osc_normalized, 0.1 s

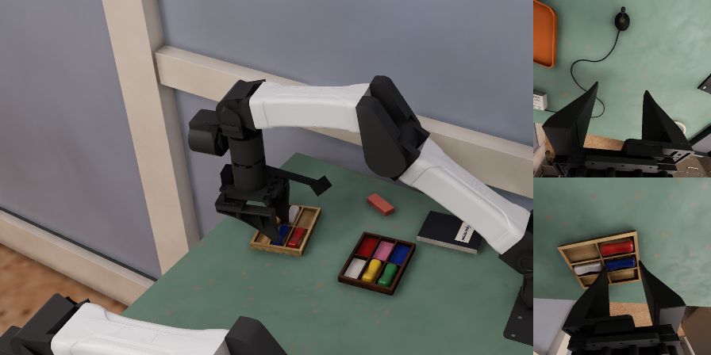R 503 -275 36, -1 1 -100, -16 99 1, 52. L 398 296 114, -5 0 -100, -3 100 0, 75. Camera -78 725 1002, 41 -69 -60, -89 -45 -9

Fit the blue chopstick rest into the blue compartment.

[-0.003, -0.007, -0.015, 0.000, 0.000, -0.012, -0.40, 0.000, 0.000, 0.000, 0.000, 0.000, 0.000, -1.00]
